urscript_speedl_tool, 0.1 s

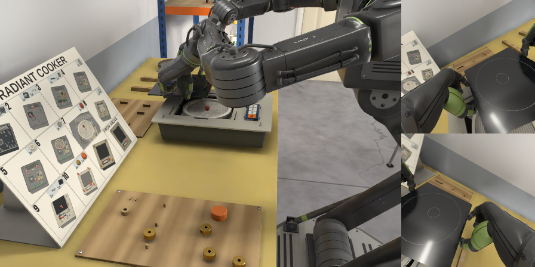R -37 396 1169, -4 97 -23, -98 0 19, 32, tips 14 14 124, 15 79 125, 6 44 75, -10 40 67, -22 39 60. L -72 398 980, 5 97 23, 98 0 -18, 32, tips 15 -15 124, 15 -80 126, 6 -43 74, -10 -40 66, -22 -39 60. Base. Camera 506, 0 47 88, 100 0 0

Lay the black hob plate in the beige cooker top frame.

speedl(in_tool([0.039, -0.059, 0.013, 0.04, -0.01, -0.04]), a=5) # right
rq_move(171) # right
set_thumb([0.000, 0.000, 0.000]) # right
set_index([0.000, 0.000, 0.000]) # right
set_middle([0.000, 0.000, 0.000]) # right
set_ring([0.000, 0.000, 0.000]) # right
set_little([0.000, 0.000, 0.000]) # right
speedl(in_tool([-0.041, 0.059, -0.007, 0.00, 0.00, 0.00]), a=5) # left
rq_move(173) # left
set_thumb([0.000, 0.000, 0.000]) # left
set_index([0.000, 0.000, 0.000]) # left
set_middle([0.000, 0.000, 0.000]) # left
set_ring([0.000, 0.000, 0.000]) # left
set_little([0.000, 0.000, 0.000]) # left
set_base([0.000, 0.000, 0.00])
